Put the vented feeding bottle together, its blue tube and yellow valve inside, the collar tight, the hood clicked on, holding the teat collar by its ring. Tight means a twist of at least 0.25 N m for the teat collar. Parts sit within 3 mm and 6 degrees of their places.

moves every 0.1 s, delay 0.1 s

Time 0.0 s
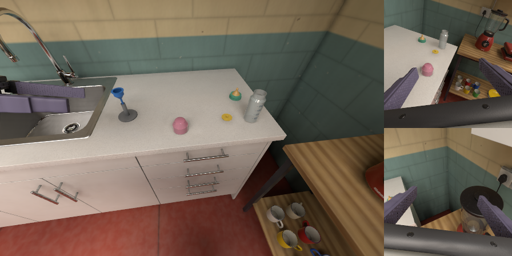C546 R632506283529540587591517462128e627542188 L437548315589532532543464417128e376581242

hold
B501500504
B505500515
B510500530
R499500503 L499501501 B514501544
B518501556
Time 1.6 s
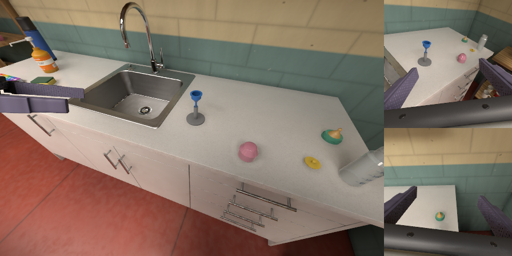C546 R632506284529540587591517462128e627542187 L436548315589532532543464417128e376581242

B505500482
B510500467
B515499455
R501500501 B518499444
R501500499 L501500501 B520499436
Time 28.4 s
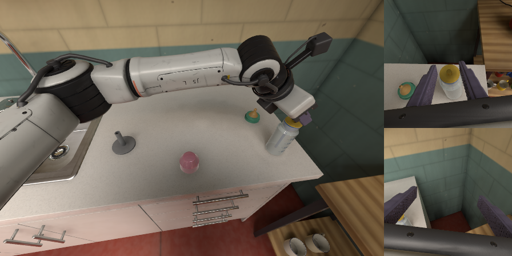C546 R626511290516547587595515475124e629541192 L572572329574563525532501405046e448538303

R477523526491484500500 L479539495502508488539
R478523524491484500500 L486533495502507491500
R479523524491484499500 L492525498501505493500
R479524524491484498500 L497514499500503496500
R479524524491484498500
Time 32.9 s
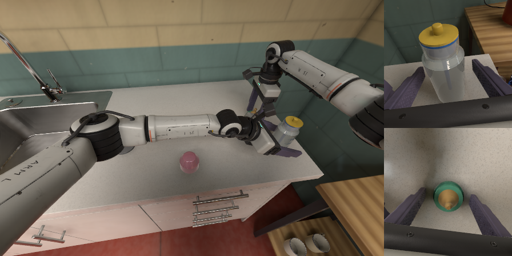C546 R564610369500600500499500600092e588547298 L581600330588545516518500402100e449561300

R500500500500500500460 L500500500500500500460
R500500500500500500460 L500500500500500500460
hold
L500500500500500500460
R500500500500500500474 L500500500500500500476
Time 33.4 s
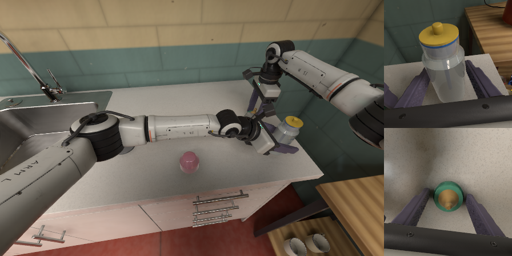C546 R564610369500600500499500600066e588547298 L581601330588545516518500402062e449561300

hold
hold
hold
hold
R500489500500498500500
R500477500500496500500
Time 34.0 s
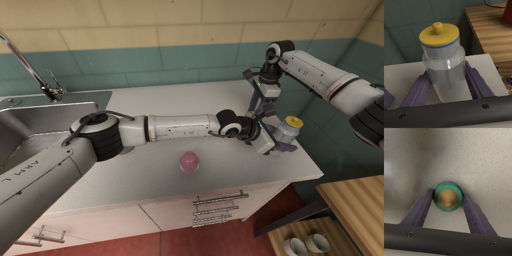C546 R564609369500600500499500600061e588547298 L581601330588545516518500402059e449561300

R500465498500492500500
R500457495500488500500
R502453491500486500500
R504453486499486500500
R504454480499485500500e515475491
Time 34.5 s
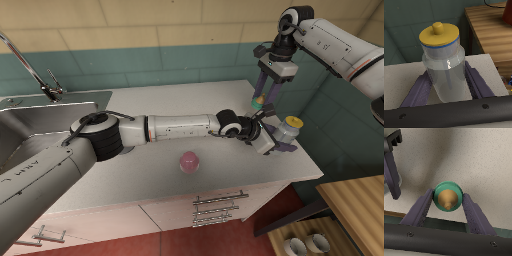C546 R565587366500600501479499598061e590538298 L581601330588545516518500402059e449561300

R505457474499485500500e521471486
R507464466499485500500e528471479
R509472460499485500500e531474475
R510481455499485500500e534478469
R509489452499485501500e533486468
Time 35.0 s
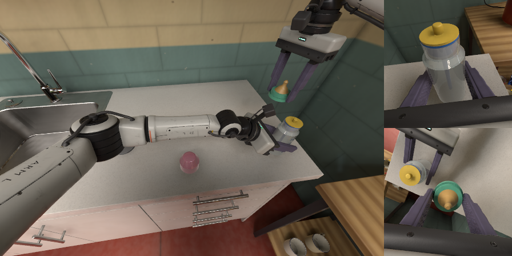C546 R569568349501600501451499587061e603524288 L581601330588545516518500402059e449561300

R509501452498486501500e531498469
R509511457498487500500
R505519474498491500500
R501523490498496501500
R500516499
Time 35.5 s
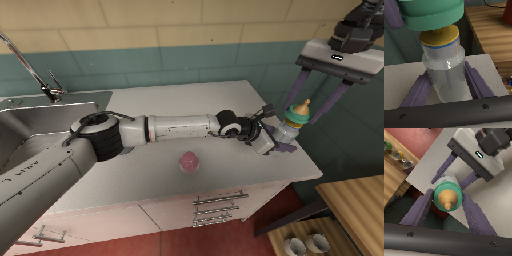C546 R573572329500600500433500574061e619523273 L581601330588545516518500402059e449562300

R500505500500500500500
R500500500
hold
hold
R500504500
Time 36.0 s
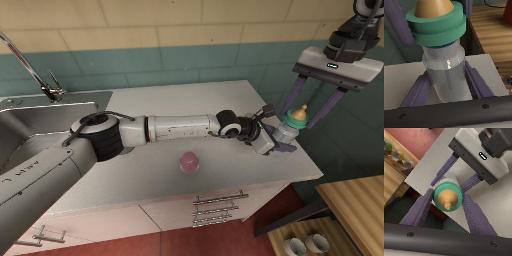C546 R573574328500600500433500574061e620525273 L581601330588545516518500402059e449562300

R500508500
R500510500
R500510500
hold
hold
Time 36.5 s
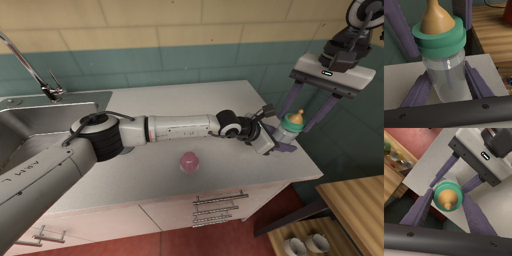C546 R573578328500600500433500574061e620526272 L581601330588545516518500402059e449562300

R500502500500522500500
R500502500500545500500
R500502500500552500500e500497499
R500502500500552500500
R500502500500552500500
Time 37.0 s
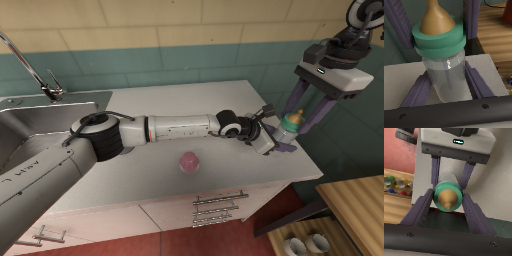C546 R573578328500600500489500599061e621526272 L581601330588545516518500402059e449562300

R500502501500552500500
R500502501500552500500e500497499
R500502501500553500500
R500502501500553500500
R501502501500552500500e501495497
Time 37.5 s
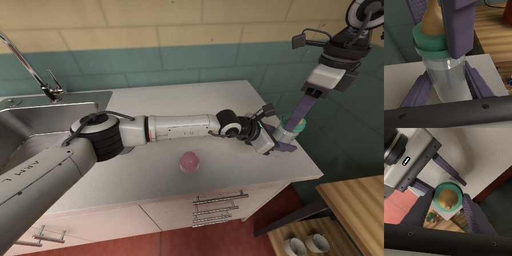C546 R573578328500600499578500563061e620524272 L581601330588545516518500402059e449561300

R501502501501552500500
R500502501501553500500
R500502501500553500500
R501502501500553500500
R501502501500553500500
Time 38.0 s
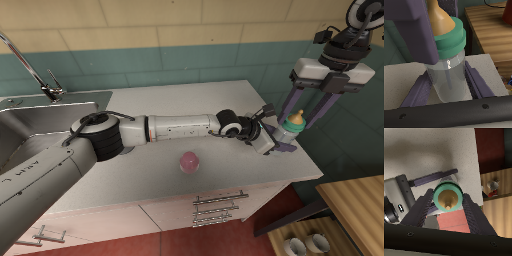C546 R573578328500600500595500468061e621523271 L581601330588546516518500402059e449561300

R501503501500552500500e500495498
R501503501500552499500
R501503501500553499500
R501503501500553500500
R501503501500552500500
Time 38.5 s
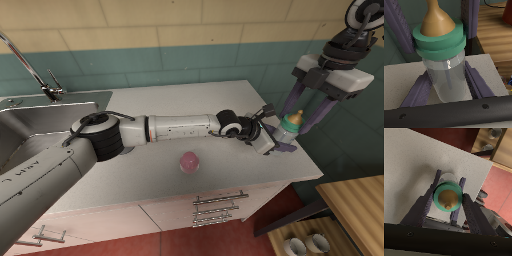C546 R573579328500600500525500403061e620521271 L581601330588546516518500402059e450561300

R501503500500552500500
R501503500500549500500e500495498
R501503500500531500500
hold
R501502501500502499500
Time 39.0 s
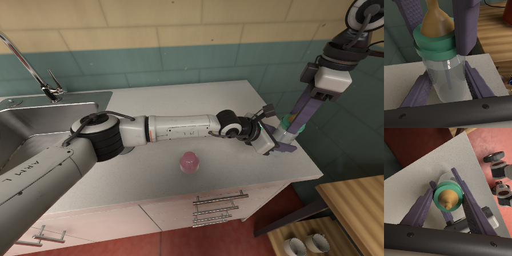C546 R573579328500600500451500413061e620520270 L581601330588546516518500402059e450561300

hold
hold
R501501500500500500517
hold
hold
R501501500500497500500
